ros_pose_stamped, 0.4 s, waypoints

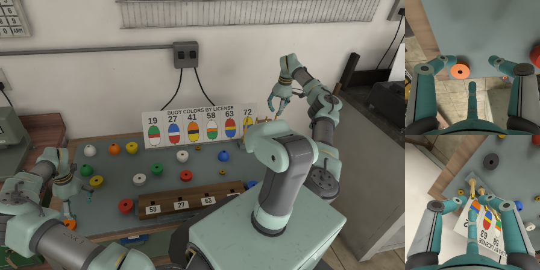R 482 -638 220, 0 0 -100, 17 99 0, 25, tips 0 -21 147, 18 10 147, -18 10 147. L 597 303 84, 0 0 -100, 0 -100 0, 68, tips 0 42 146, 36 -21 147, -36 -21 146. Base. Camera -112 277 890, 61 -48 -63, -59 -80 3
right_pose: {position: {x: 0.4819, y: -0.6379, z: 0.2196}, orientation: {x: -0.086, y: -0.996, z: 0.000, w: 0.000}}
right_gripper: {position: 0.0255}
right_thumb: {thumb_x: 0.0000, thumb_y: -0.0208, thumb_z: 0.1468}
right_index: {index_x: 0.0181, index_y: 0.0099, index_z: 0.1468}
right_middle: {middle_x: -0.0181, middle_y: 0.0103, middle_z: 0.1467}
left_pose: {position: {x: 0.5965, y: 0.3028, z: 0.0836}, orientation: {x: -1.000, y: 0.000, z: 0.001, w: 0.001}}
left_gripper: {position: 0.0677}
left_thumb: {thumb_x: 0.0000, thumb_y: 0.0421, thumb_z: 0.1465}
left_index: {index_x: 0.0364, index_y: -0.0208, index_z: 0.1466}
left_middle: {middle_x: -0.0359, middle_y: -0.0209, middle_z: 0.1464}
base: {forward: 0.0000, left: 0.0000, turn_left: 0.000}

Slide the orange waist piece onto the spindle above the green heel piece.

right_pose: {position: {x: 0.4815, y: -0.6379, z: 0.1561}, orientation: {x: -0.086, y: -0.996, z: 0.000, w: 0.000}}
right_gripper: {position: 0.0263}
right_thumb: {thumb_x: 0.0000, thumb_y: -0.0210, thumb_z: 0.1468}
right_index: {index_x: 0.0184, index_y: 0.0101, index_z: 0.1470}
right_middle: {middle_x: -0.0187, middle_y: 0.0108, middle_z: 0.1470}
left_pose: {position: {x: 0.5789, y: 0.3530, z: 0.0837}, orientation: {x: -1.000, y: 0.000, z: 0.000, w: 0.000}}
left_gripper: {position: 0.0683}
left_thumb: {thumb_x: 0.0000, thumb_y: 0.0424, thumb_z: 0.1460}
left_index: {index_x: 0.0366, index_y: -0.0205, index_z: 0.1466}
left_middle: {middle_x: -0.0366, middle_y: -0.0215, middle_z: 0.1466}
base: {forward: 0.0000, left: -0.0001, turn_left: 0.000}
